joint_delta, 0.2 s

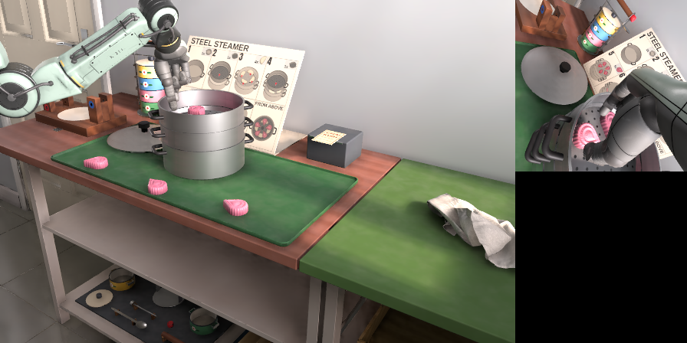R joints 48 24 98 35 -103 -65, 531 -330 187, 5 -11 -99, 88 47 0, 33, tips 19 20 149, 20 93 150, 8 52 90, -14 48 80. Torso joints 763. Camera -498 -1016 558, 83 36 -43, 40 -92 1

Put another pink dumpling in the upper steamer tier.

R492473582512453518499t500500500i500501500m500500500r500500500
